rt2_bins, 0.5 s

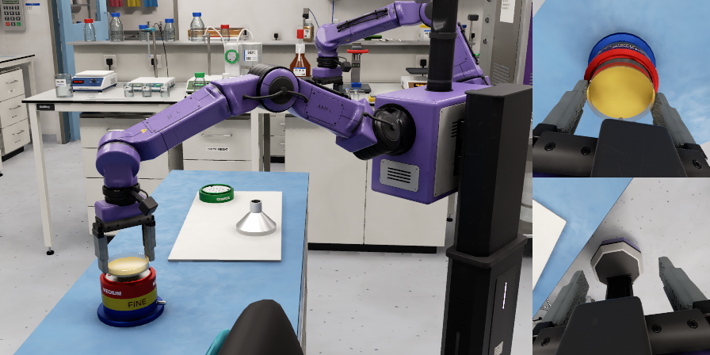R 508 -123 269, 0 0 -100, 0 -100 0, 94. L 252 798 114, 0 0 -100, -19 -98 0, 85. Camera -724 1392 606, 68 -68 -28, -71 -70 -1

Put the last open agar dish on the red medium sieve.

0 128 128 128 128 128 128 0 128 129 118 128 128 128 41
